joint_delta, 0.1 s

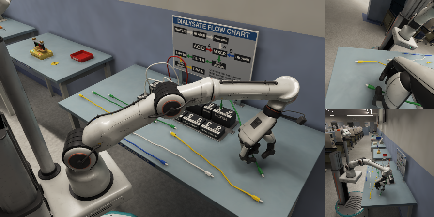R joints 26 57 41 -56 135 129, 632 -330 63, 16 -17 -97, -90 37 -22, 9, tips 24 45 155, 25 89 157, 9 61 106, -14 57 94, -30 55 85. Torso joints 455. Base. Camera -60 -737 836, 44 69 -57, 82 -57 -5

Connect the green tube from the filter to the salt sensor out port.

R505507502541466533501t500500500i500500499m500500500r500500500l500500500 B500500500
